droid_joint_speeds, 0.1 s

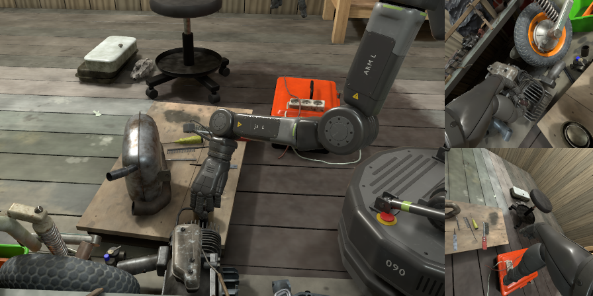R joints 116 19 -94 105 -132 85 -90, 604 5 602, 0 0 -100, 100 0 0, 96, tips 15 -12 123, 21 106 124, 4 106 125, -13 107 122, -28 104 102. L joints 26 18 8 75 -18 -85 107, 405 496 241, 0 -1 -100, 39 -92 0, 14, tips 15 -32 124, 24 -61 125, 7 -61 125, -10 -40 66, -22 -40 59. Torso joints 18. Camera -199 960 965, 62 -53 -58, -65 -76 0

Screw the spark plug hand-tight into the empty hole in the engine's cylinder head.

[0.00, 0.00, 0.00, 0.00, 0.00, 0.00, 0.00, 0.00, 0.000, 0.000, 0.000, 0.000, 0.000, 0.000, 0.000, 0.000, 0.000, 0.000, 0.000, 0.000, 0.000, 0.000, 0.000, 0.00, 0.00, 0.01, 0.00, 0.01, -0.01, -0.01, 0.86, 0.000, 0.000, 0.000, 0.000, 0.000, 0.000, 0.000, 0.000, 0.000, 0.000, 0.000, 0.000, 0.000, 0.000, 0.000, 0.000]
